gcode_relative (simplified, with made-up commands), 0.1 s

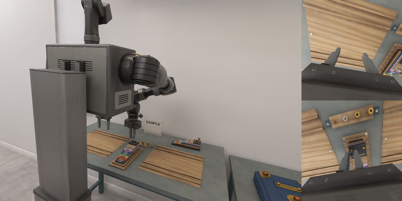R 400 -18 953, 0 0 -100, 6 -100 0, 15. L 380 221 973, 0 0 -100, 6 -100 0, 68. Base. Camera -495 -549 1437, 89 41 -21, 43 -90 7

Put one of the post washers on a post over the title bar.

T1 G91 G1 X0.4 Y0.0 Z-4.7 A0.0 B0.0 C0.0 S7.7
